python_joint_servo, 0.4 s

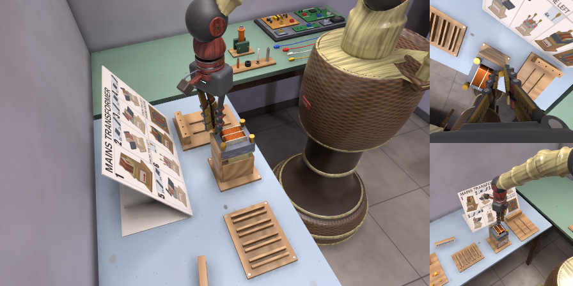R joints -19 14 37 84 -1 45 162, 581 184 184, 0 -1 -100, 61 -79 1, 12. Torso joints 250. Base. Camera 670 705 680, -11 -67 -73, -97 22 -6
arm.servo_j([-0.324, 0.248, 0.642, 1.466, -0.010, 0.788, 2.821])
arm.gripper.move(0.012)
torso.move(0.250)
base.move(0.000, 0.000, 0.000)

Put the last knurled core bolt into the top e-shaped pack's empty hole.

arm.servo_j([-0.326, 0.248, 0.641, 1.468, -0.014, 0.786, 2.634])
arm.gripper.move(0.027)
